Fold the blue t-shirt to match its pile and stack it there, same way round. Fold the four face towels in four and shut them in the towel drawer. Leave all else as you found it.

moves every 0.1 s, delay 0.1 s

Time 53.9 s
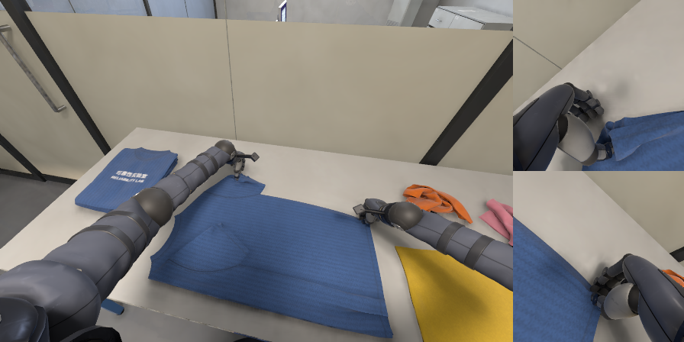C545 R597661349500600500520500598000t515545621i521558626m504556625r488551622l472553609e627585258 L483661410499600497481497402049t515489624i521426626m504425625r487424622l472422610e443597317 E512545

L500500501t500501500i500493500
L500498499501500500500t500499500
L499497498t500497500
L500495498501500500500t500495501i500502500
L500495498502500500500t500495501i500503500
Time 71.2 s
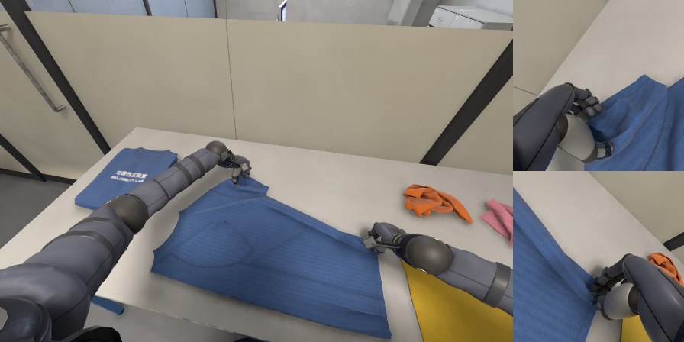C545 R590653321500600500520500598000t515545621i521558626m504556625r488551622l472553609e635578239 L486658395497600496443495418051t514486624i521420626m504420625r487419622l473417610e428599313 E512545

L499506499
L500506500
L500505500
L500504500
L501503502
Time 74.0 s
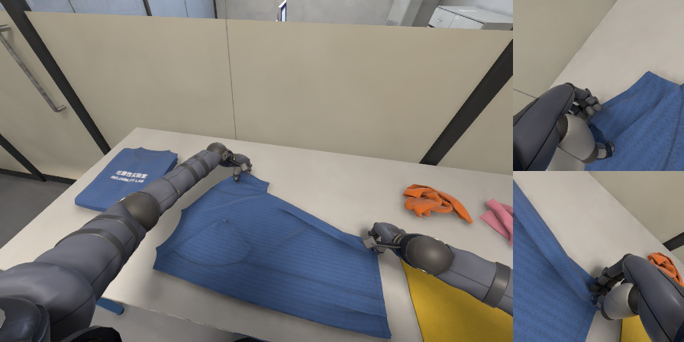C545 R590653321500600500520500598000t515545621i521558626m504556625r488551622l472553609e635578239 L487661403501600501443501418053t515487624i521419625m504419625r487419622l473417610e435599315 E512545

L499502499t501483498i499508499m500504499
L498502498501500500500t502473494i499513498m500507499r500505500l500504500
L498502498t502473492i500515497m500509498r500505500l500505500
L498501498t501484496i500511498m500508499r500507500l500507500
L499501498t500498501i500504500m500505500r500507500l500507500
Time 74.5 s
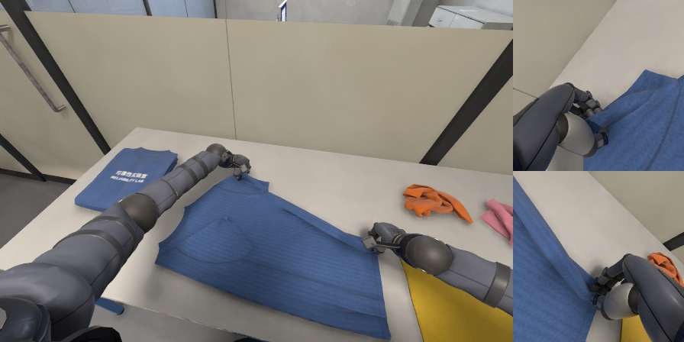C545 R590653321500600500520500598000t515545621i521558626m504556625r488551622l472553609e635578239 L486661403501600502443502418016t517462620i521433624m504428624r487426622l472424610e434600314 E512545

L499500498t499506503r500507500l500507500
L498500498t499507503i500499501m500502501
L498501498t499508503i500498501m500500501r500501500l500501500
L499501498t499512503i500496501m500500501r500498500l500497500
L499501498t499512503i500496502m500500501
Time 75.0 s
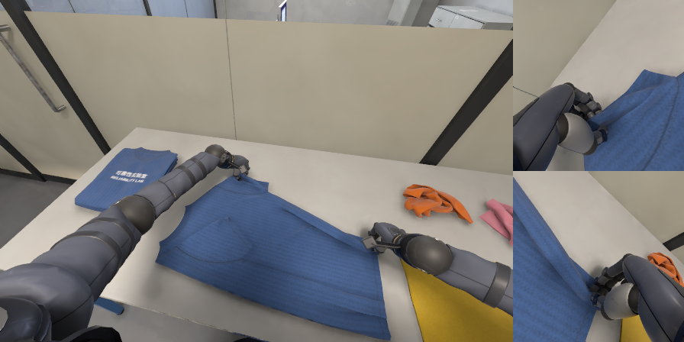C545 R590653321500600500520500598000t515545621i521558626m504556625r488551622l472553609e635578239 L485661402501600502443502418014t516464622i521436624m504433624r487435622l472433610e432600313 E512545

L498501498t499507502i500499501m500502501r500501500l500501500
L498502498t500497500m500501500r500504500l500504500
L498503498t501487497i500506498m500502499r500505500l500505500
L498503498t502480494i500510497m500505498
L499502498t502477491i500512496m500506498
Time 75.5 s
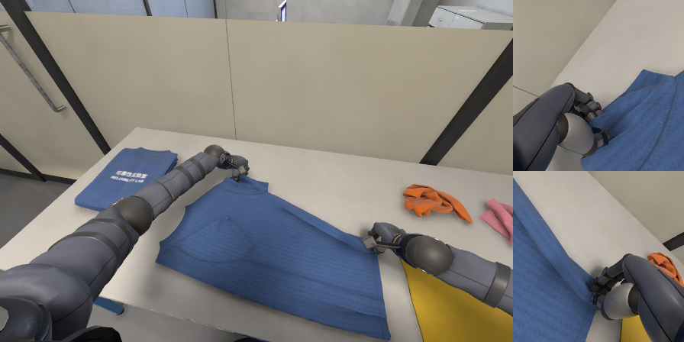C545 R590653321500600500520500598000t515545621i521558626m504556625r488551622l472553609e635578239 L485661401501600502443502418018t515467623i521435625m504434625r487436622l472434610e431600313 E512545

L499501498t502480491i500511496m500507498l500502500
L498501498t502483492i500511496r500502500
L498501498t502483492m500506498l500502500
L499501497t502483491i499513496r501503500l500502500
L499501497t502482491m501507498r501503499
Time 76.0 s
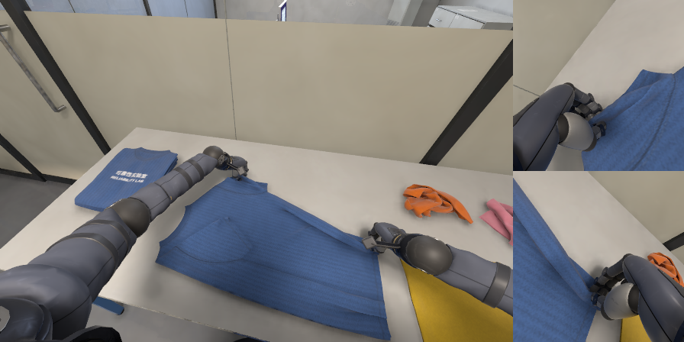C545 R590653321500600500520500598000t515545621i521558626m504556625r488551622l472553609e635578239 L484661400501600502443502418002t517455620i521440624m504437624r487438622l472437610e429601312 E512545

L498501497r500504499l500502500
L498501497i499514495m500508498
Lt502481490r500503500
L499501498i500515495l500501500
Li500515495m501509497
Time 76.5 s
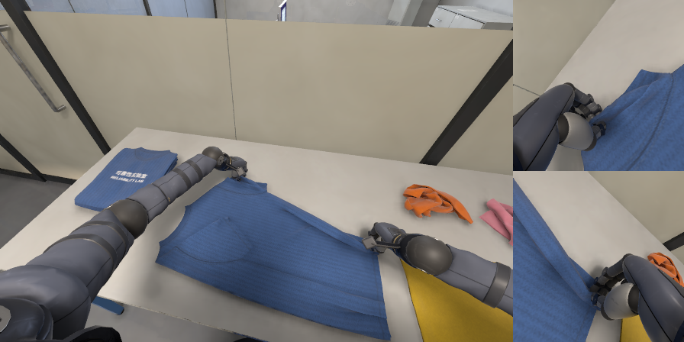C545 R590653321500600500520500598000t515545621i521558626m504556625r488551622l472553609e635578239 L484661399501600502443503418001t516455620i521440624m503437625r487441622l472440610e428601311 E512545

hold
Lt502480490r500503499l500501500
Li499515494
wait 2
Li499516494m500510496
L499500498
L499497497499499500500
L499493497499498500500
L499488496499497500500
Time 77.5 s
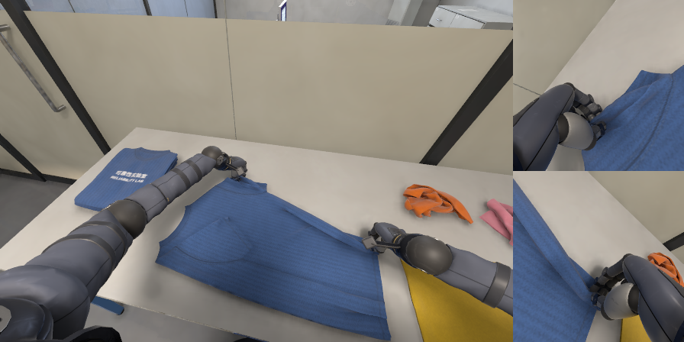C545 R590653321500600500520500598000t515545621i521558626m504556625r488551622l472553609e635578238 L483660398501600502444502417001t516455621i520440625m504437625r487443622l472441610e427601311 E512545

L499483494500497500500t503480490l500501500
L498479492500497500500t503480490e486494499
L498476490500496500500r500501500e484493499
L500474487500496499500i499519493m501511496
L499473484500497499500r500502500l500501500
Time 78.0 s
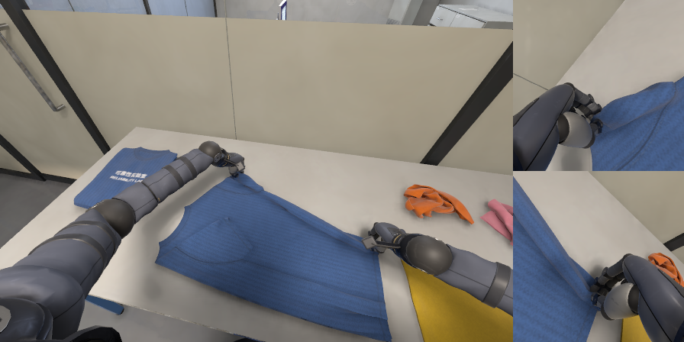C545 R590653320500600500520500598000t515545621i521558626m504556625r488551622l472553609e636578237 L482653395500600501449501414000t512449619i521438626m504437626r487444621l472442610e422599309 E512545

L498473482500497500500m501512495
L496476482500497500500t506485492i500518493m500516493
L496475481501497499500l500501500
L495477478501497499500i500518493
L495479477501497500500m501510496r500501500
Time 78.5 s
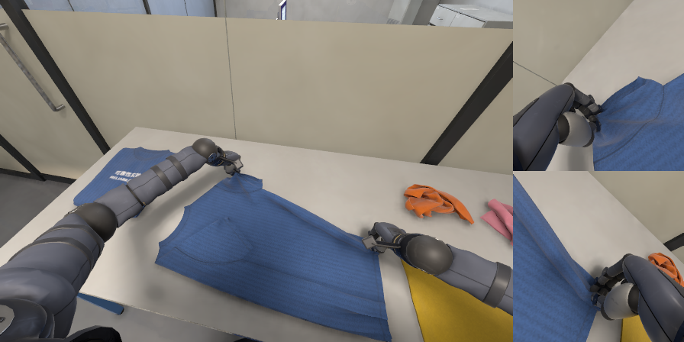C545 R590653320500600500520500598000t515545621i521558626m504556625r488551622l472553609e635578237 L479644387500600501455501411000t510446617i521440625m503440625r487445621l472443610e414598306 E512545

L495482477501497500500l500501500
L495483477501497499500t508487493i498519492m501510496
L494487477500497499500i499512495
L493492480499498500500
R500501501 L493495481499498500500t503511507i499498503m500506500r500505500l501506500
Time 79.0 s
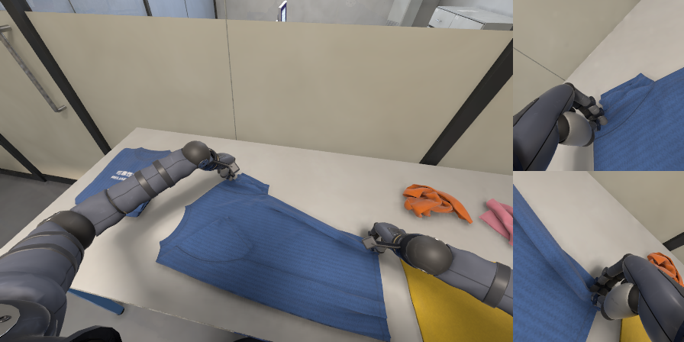C545 R590653321500600500520500598000t515545621i521558626m504556625r488551622l472553609e635578239 L476637376501600502460502408000t512445617i522449623m504440625r487446621l472445610e405598302 E512545

L494496480500497500500r500503500l501503500
R500500499 L493497478500497500500i499501501m501506499
R500500499 L493498478499497500500t504503502m501504498
L494501481499498500500i500503499
R500501500 L496501491
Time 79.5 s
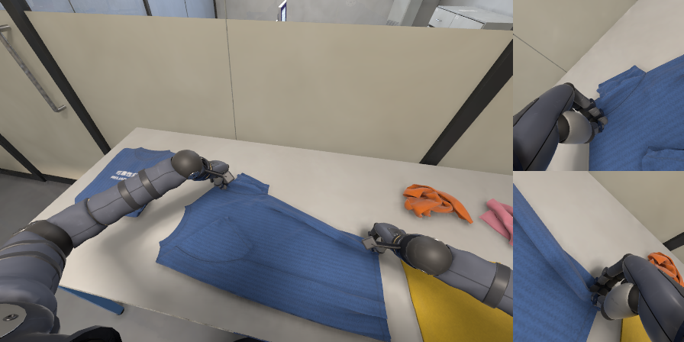C545 R590653321500600500520500598000t515545621i521558626m504556625r488551622l472553609e635578239 L472635365501600501465501406000t512451622i521447626m504444626r487450621l473448610e398597296 E512545

Lt503502500
R500500500 Lt503503500i500502499
hold
Lt502503501
R500500500 Li500501500
R500500501 L502501505500501500500t502504501i500499500m500502499r500499500l499498500
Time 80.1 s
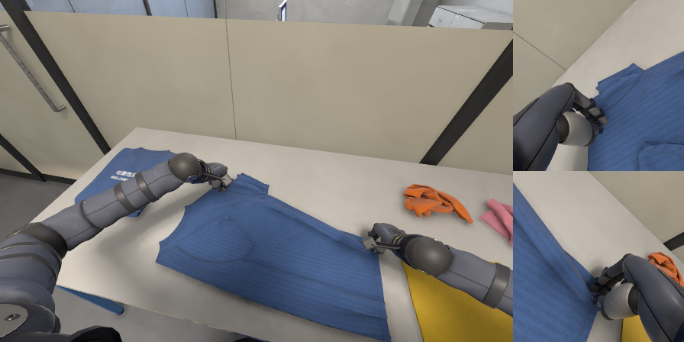C545 R590654321500600500520500598000t515545621i521558626m504556625r488551622l472553609e635578239 L471636363501600501465501406000t512452621i522448625m504444626r487449621l473448610e396597294 E512545

R500499502 L505503512500502500500t502507501i500498500m500501499r500497500l499497500
R500498504 L507504516500502500500t502517502i502488502m500494500r500489500l499490500
R499499504 L508505516500503500500t501512502i501494501m500498500r500495500l500495500
R499499503 L507505516500503500500t500513501i499491500m500492500r500489500l500493500
R499498503 L507504516500502500500t500503501i499498499m500498500r500497500l501497500
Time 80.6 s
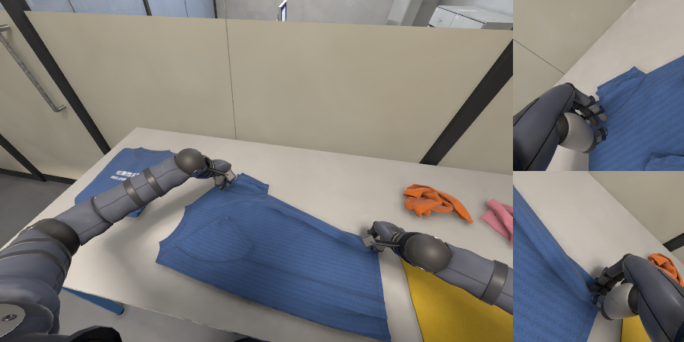C545 R590653322500600500520500598000t515545621i521558626m504556625r488551622l472553609e635579239 L474637369500600501461501408010t514465623i523439627m504441626r487442621l472440610e400598298 E512545

R499498503 L506504516500502500500t501509501i499492500m500491500r500490500l500490500
R499499503 L506504517500503500500t501502501i499498500m500497500r500497500l500496500
R500499503 L507504517500503500500t501508500i499492499m500491499r500491500l500491500
R500499504 L507504516500503500500t501501500i499498499m500498500r500498500l500498500
R499499504 L507506515t500507500i500493500m500493500r500493500l500492499
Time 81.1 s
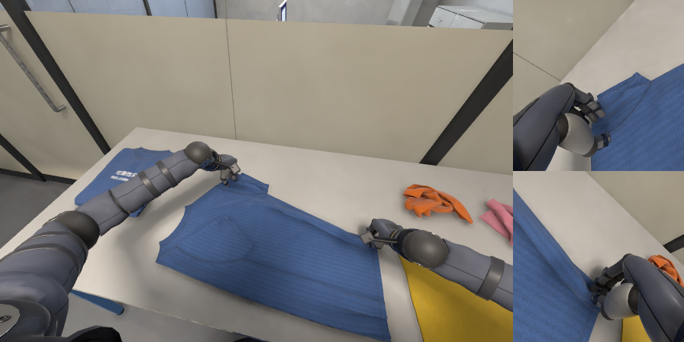C545 R589653324500600500520500598000t515545621i521558626m504556625r488551622l472553609e635579241 L478640379500600500457500410026t515474625i521433626m504433625r487432621l472431610e407599303 E512545

R498499505 L506508514500502500500t500501500i500499500m500499500r500499500l500498499
R498499505 L506510513500502500500t500508500i500493500m500492500r500492500l500492500
R499499506 L506510514501502500500t500501500i500500499m500499500r501500500l500499500
R499499506 L506509514501502500500t500507500i500493500m500493500r500493500l500494500
R498499505 L506509513500502500500t500501500i500499500m500499500r500499500l500499500
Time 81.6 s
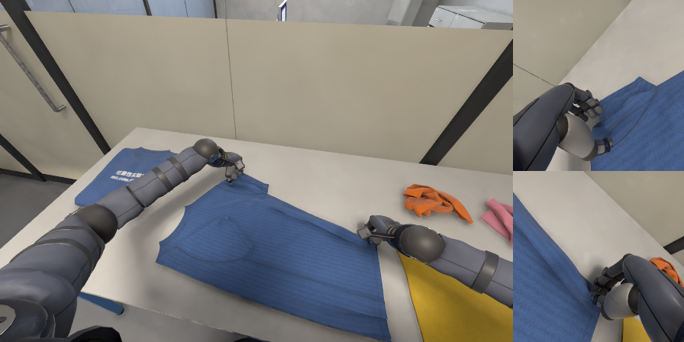C545 R589652327500600500520500598000t515545621i521558626m504556625r488551622l472553609e634580243 L481645387500600500453500412040t515481625i521426625m504425625r487425621l472423609e415599307 E512545

R498500505 L506510513500502500500t500507500i500494500m500494500r500494500l501494500
R498500506 L506510514501503500500t500501500i500499500m500499500r500499500l500499500
R498499506 L506510514t500506500i500495500m500495500r500495500l500495500
R498499505 L506510513500502500500i500496500l500496500
R499500504 L504510509
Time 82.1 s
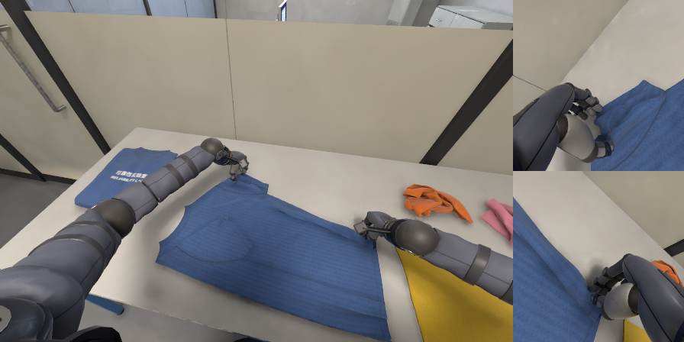C545 R588652330500600500520500598000t515545621i521558626m504556625r488551622l472553609e633581246 L485650394500600500449500414050t515486625i521421625m504420625r487420621l472418609e423600311 E512545

R499500503 L502509505
R499499503 L500509501
R499499503 L500509500
R499500503 L500509501
R499500503 L501509501
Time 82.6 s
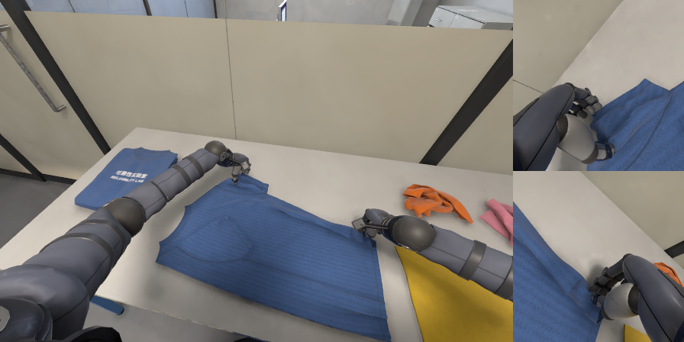C545 R587652332500600500520500598000t515545621i521558626m504556625r488551622l472553609e632581247 L486655397500600500448500415057t514489625i521417625m504417625r487417621l473415609e427600312 E512545

R499500502 L501507501
L500505500
L500503500
L500504500
L500504500
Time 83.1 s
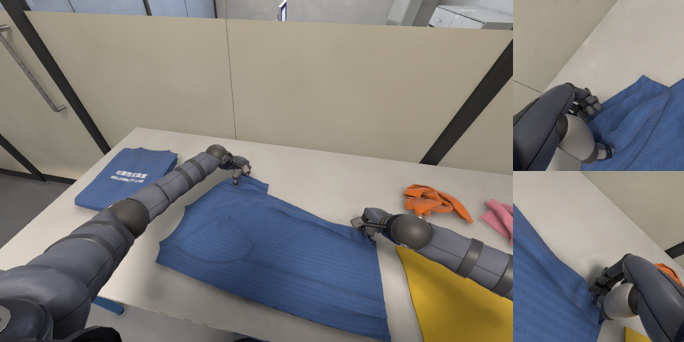C545 R587652333500600500520500598000t515545621i521558626m504556625r488551622l472553609e632581248 L486659397500600500448500415057t514489625i521417625m504417625r487417621l473415609e429601311 E512545

L500504500
R499500501 L500504500
L500504499
L500503499
Lt501500500
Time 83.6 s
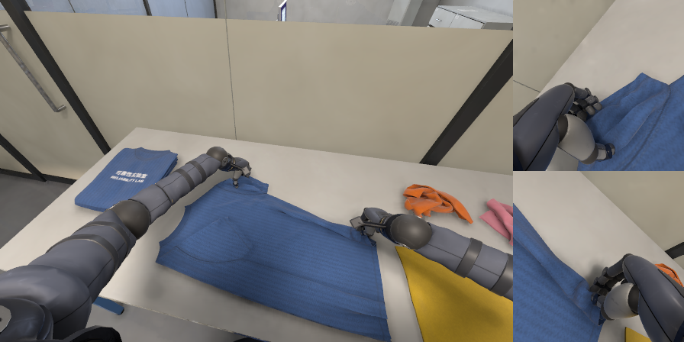C545 R586652333500600500520500598000t515545621i521558626m504556625r488551622l472553609e632582249 L486661397500600500448500415057t514489625i521417625m504417625r487417621l473415609e429602311 E512545

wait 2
L499502499t501498500i500502500m500502500r500502500l500501500
Lt501494500i500503500r500506500l500506500
L499502498t502484498i500508499m500504499l500506500
L499502498t502473495i500513498m500507498r500505500l500505500
L498502498t503469492i500517497m500510498r500504500l500504500
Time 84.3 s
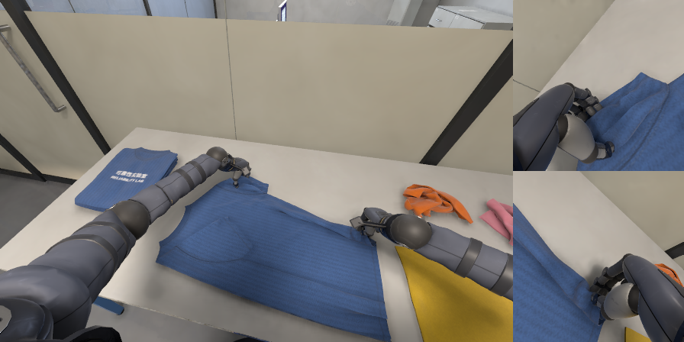C545 R586652333500600500520500598000t515545621i521558626m504556625r488551622l472553609e632582249 L486661397500600500448500415049t515484624i521421625m504420625r487422621l473420609e429602311 E512545

Lt502479494i500513498m500510499r500506500l500507500
L499500499t500494499i500506500m500507500r500508500l500508500
L499500498t499504503r500507500l500507500
L499500498t499508504i500498501m500501501r500503500l500503500
L499500498t499513504i500495501m500499501r500499500l500499500
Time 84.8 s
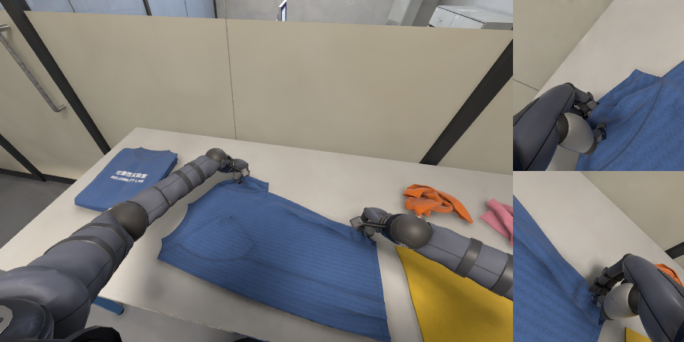C545 R586652333500600500520500598000t515545621i521558626m504556625r488551622l472553609e632581248 L485662396500600500448500415009t517459619i521437623m504432624r487431622l472429609e428602310 E512545

L498500498t499515504i500493502m500498501r500498500l500497500
Li500497502m500500501r501500500l500499500
L499501498t499509502r500501500
R500500500 L499502498t499503501i500503500m500503500r500503500l500503500
L498502498t500494499i500503499m500501499r500506500l500506500
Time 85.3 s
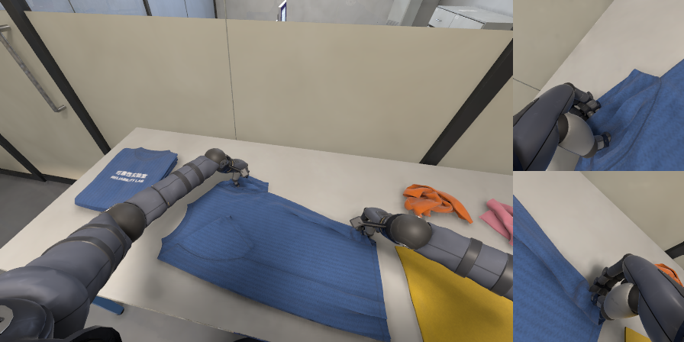C545 R586652333500600500520500598000t515545621i521558626m504556625r488551622l472553609e632582249 L485661395500600500448500415028t515473624i521431626m504431625r488431622l472429609e427603310 E512545

Lt501486497i500506498m500503499
L499502498t502479493i500510497m500504498
L499502498t502476491i499512496m500506498r500502500
Lt502480491i499511496m500507498r500502500l500502500
L499500499i499510497r500503500
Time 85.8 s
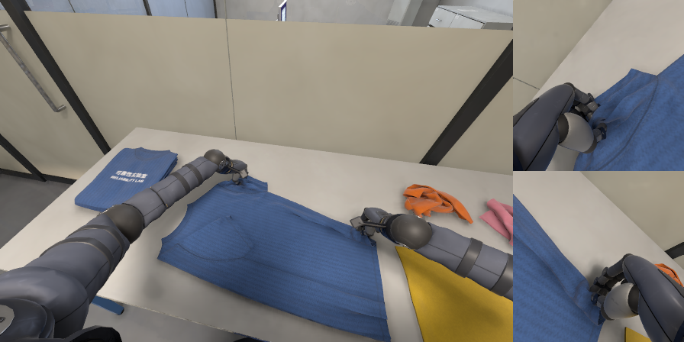C545 R587652333500600500520500598000t515545621i521558626m504556625r488551622l472553609e632581248 L484661394500600500448500415004t516456620i521440623m504435623r488435622l472434609e426603309 E512545

L499499498t502484493i500512497m501505499r500504499l500502500
Lm501506499l500502500
L499500498t503483492i500514495r500505499l500503500
Lt503482492i499515495m500507498l500503500
L499499498r500505500
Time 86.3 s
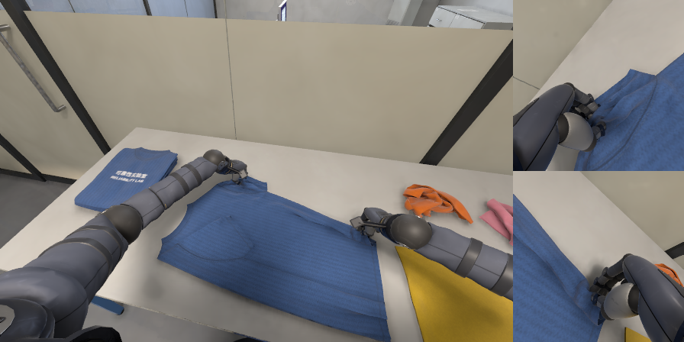C545 R587652333500600500520500598000t515545621i521558626m504556625r488551622l472553609e632581248 L484661394500600500448500415002t516455620i521439624m504438624r488437622l472438609e425603309 E512545

L498499498t502482491m500507498
L498499498t503481490i500517494m500508497r500505499l500502500
Lr501508497
hold
Lt502480490m501508497
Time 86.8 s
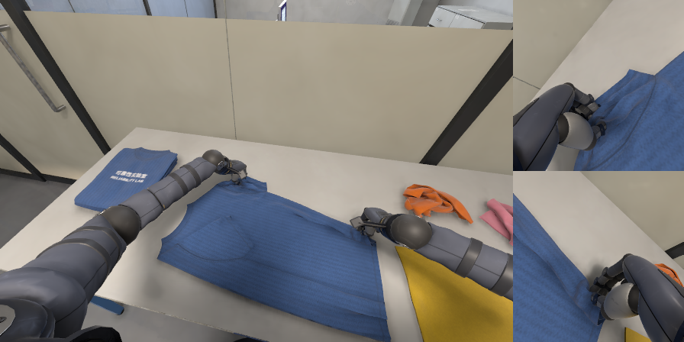C545 R587652333500600500520500598000t515545621i521558626m504556625r488551622l472553609e632581248 L484661393500600500448500415001t516455621i522439625m504439625r487439623l472441609e424603308 E512545

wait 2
Ll500501500
Li498517494
L499499498
Lm500509497
Lt503479490
L500499499i500518493
Ll500501500
Lt503478489i500519493m501509496
hold
Lm500510496
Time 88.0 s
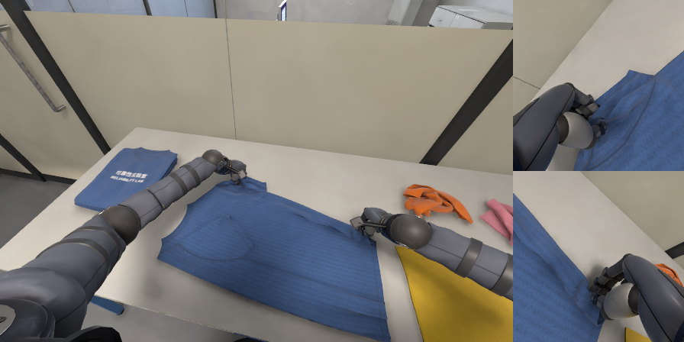C545 R587652333500600500520500598000t515545621i521558626m504556625r488551622l472553609e632581248 L483661393500600500448500415001t516455621i521439626m504439625r488440622l472443609e424603308 E512545

hold
Ll500501500
L500498498
L500497498
L500496498
L500496498
L500496498
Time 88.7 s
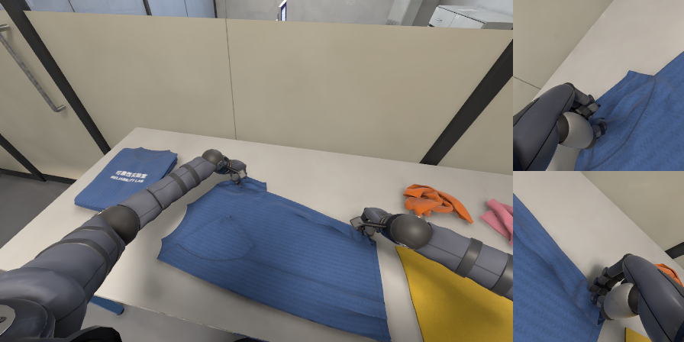C545 R587652333500600500520500598000t515545621i521558626m504556625r488551622l472553609e632581248 L484660393500600500448500415001t516455622i521439626m503439626r488441622l472444609e424603308 E512545

L500496498
L500496498
L499494497
L499492495500499500500e492496500
L499491494500498500500t503477488
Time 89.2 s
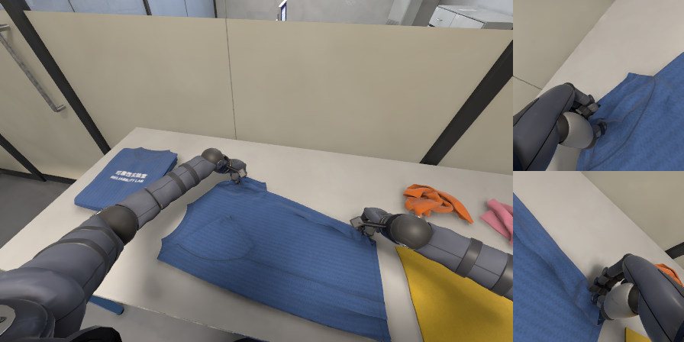C545 R587652333500600500520500598000t515545621i521558626m504556625r488551622l472553609e632581248 L483658392500600500448500415001t516455622i521439626m503439626r488441622l472444609e423603308 E512545

L499491493500497500500m501511495
L499491492i499520493
L499490492500498500500
L500489492i499520492
L500489491500498500500
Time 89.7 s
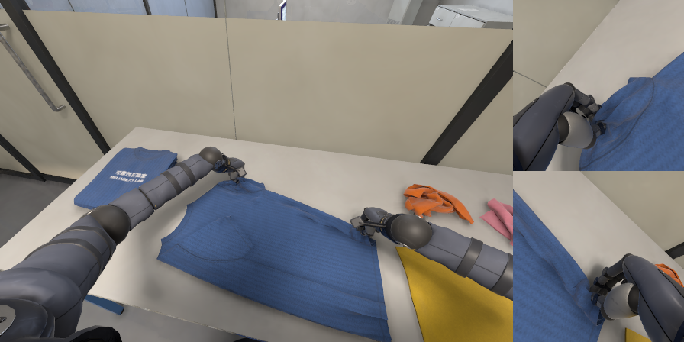C545 R587652333500600500520500598000t515545621i521558626m504556625r488551622l472553609e632581248 L482655390500600500451500413003t515454621i522439626m503434628r488445620l472444609e419602307 E512545

L499488488500498500500i498521492m501517493r500501500l500501500
L499486485500498500500
L498485484500498500500t505479489
L498485484500498500500r500501500
L498484484500497500500
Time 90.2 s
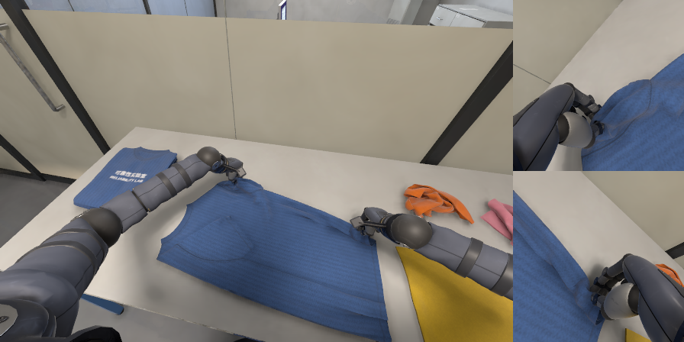C545 R587652333500600500520500598000t515545621i521558626m504556625r488551622l472553609e632581247 L481651385500600500454499411003t513453621i521438626m503431629r488446620l472445609e415601304 E512545

L498483484501497499500r500501500
L499483484501498499500t507481490m501520492
L498482484501498500500r500501500
L498481484501498500500
L499481485501498500500i499521491m502520492r500501500l500501500
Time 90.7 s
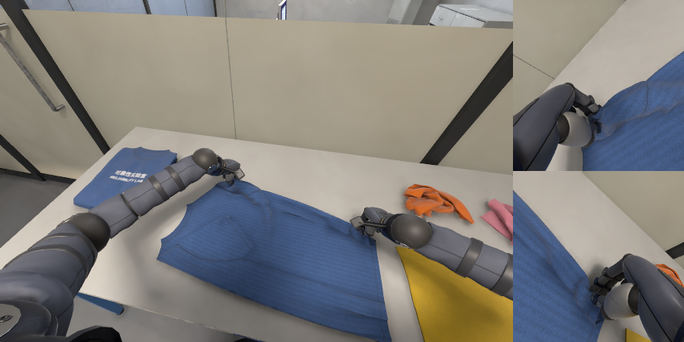C545 R587652333500600500520500598000t515545621i521558626m504556625r488551622l472553609e632581247 L479648379500600499458499409000t510448619i521439626m503432629r488447620l472445609e410601301 E512545

L500484489
L501487493501499499500r500501500
hold
Li496514494r500501500
hold
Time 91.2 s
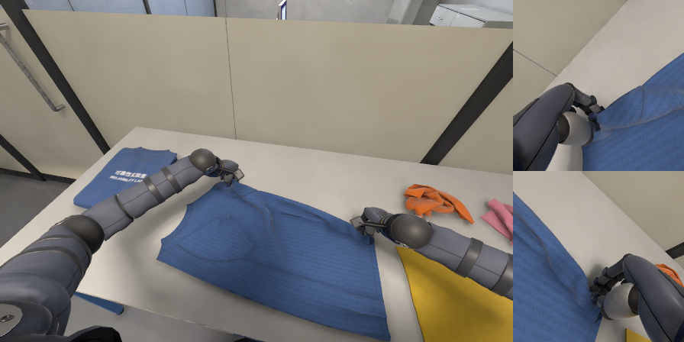C545 R587652333500600500520500598000t515545621i521558626m504556625r488551622l472553609e632581247 L478645376500600499460499408000t509444617i524446624m504430630r488449620l472446609e408601300 E512545

Lr500501500
hold
Lr500501500
hold
Lr500501499
hold
Lr500501500
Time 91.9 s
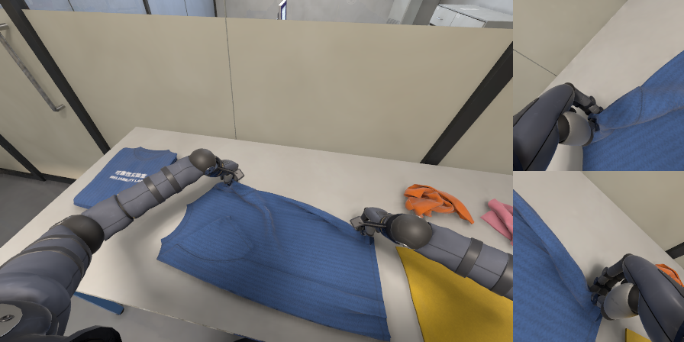C545 R587652333500600500520500598000t515545621i521558626m504556625r488551622l472553609e632581247 L478645376500600499460499408000t508444617i522446624m504430630r488451620l472446609e408601300 E512545

hold
hold
hold
Lr500501500
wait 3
Lr500499500
L501489497
L502487501
L503485504r500501500
L504485506
L504484507
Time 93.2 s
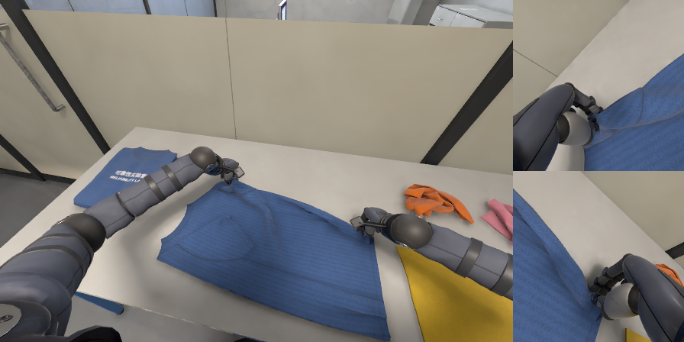C545 R587652333500600500520500598000t515545621i521558626m504556625r488551622l472553609e632581247 L479644378500600499460499408000t508444617i522446624m504430630r488451620l472446609e409601301 E512545

L504484508r500499500
L504484508
L504484508i498514494
L503483508r500501500
L503483505
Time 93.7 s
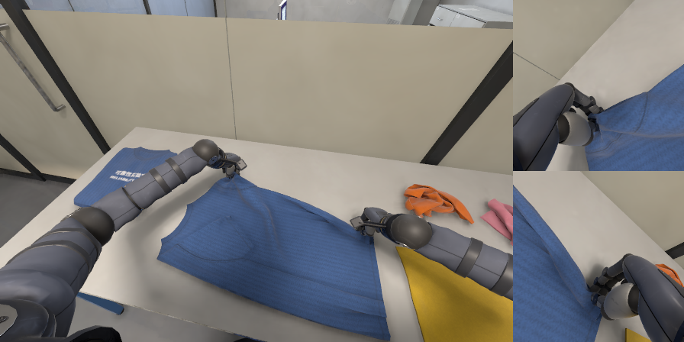C545 R587652333500600500520500598000t515545621i521558626m504556625r488551622l472553609e632581247 L480642383500600498460498408000t508445617i522446624m504431630r488451620l472446609e413600305 E512545

L502483503t510487493l500501500
L502483502
L502482502
L503481502
L503480502i497513494m500521490
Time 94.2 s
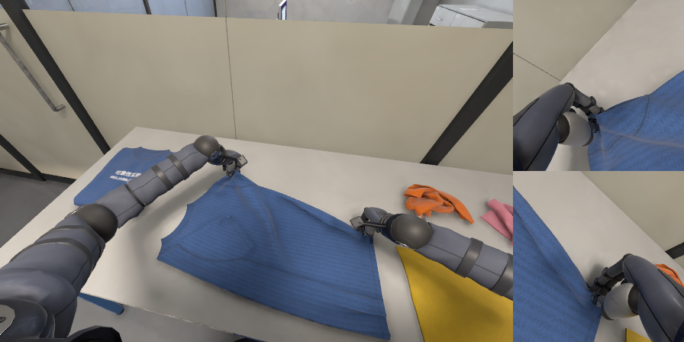C545 R587652333500600500520500598000t515545621i521558626m504556625r488551622l472553609e632581247 L480641384500600497461497408000t508445617i523447624m505432630r488452620l472447609e414599306 E512545

L503480502
L503479501
Li499514494
Lt512486493
L502481501
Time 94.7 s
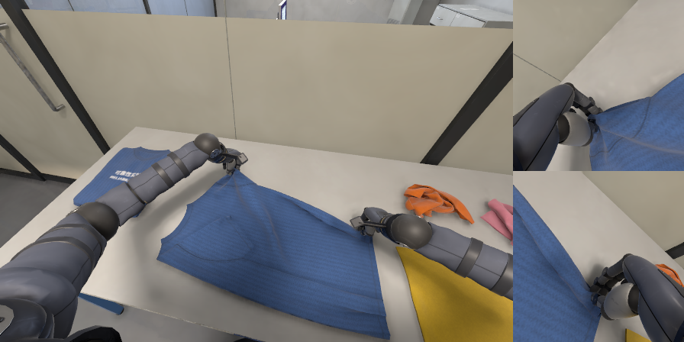C545 R587652332500600500520500598000t515545621i521558626m504556625r488551622l472553609e632581247 L481640385500600497460497408000t506445617i521447624m504432630r488452620l472447609e415598306 E512545

hold
hold
Lr500501500
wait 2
L502479500r500499500
L502477501r500498501
L502475502r500499500
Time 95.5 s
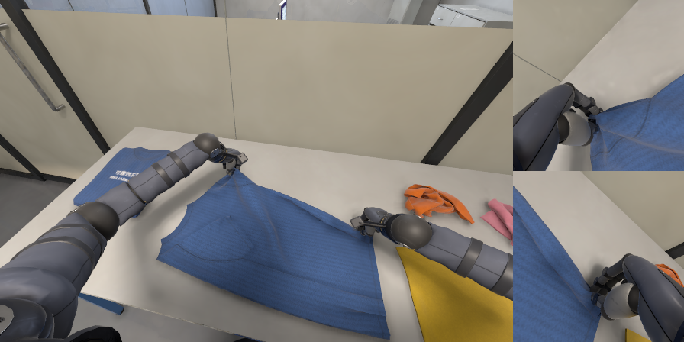C545 R587652332500600500520500598000t515545621i521558626m504556625r488551622l472553609e632581247 L481640385500600497460497408000t506445617i521447624m504432630r488453620l472447609e415598306 E512545

L503474502r500501500
L503473501
L503471501
L503470502r500499500
L503469502
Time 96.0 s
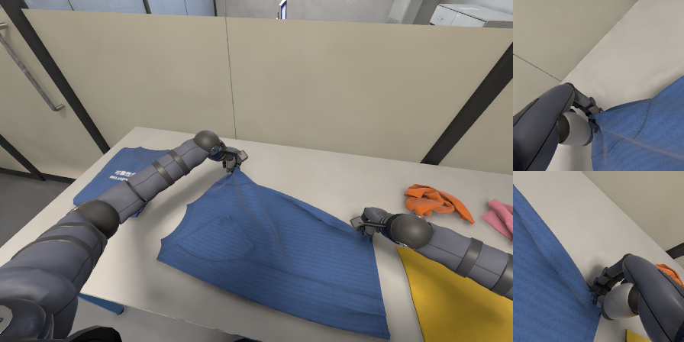C546 R587652332500600500520500598000t515545621i521558626m504556625r488551622l472553609e632581247 L481639385499600495461496408000t506445617i521448624m504431631r488453620l472447609e415597306 E512545

Lm501523489
Lt512484492r500501499
hold
L502483501r500501500
Lt511482490i499512494l500501500
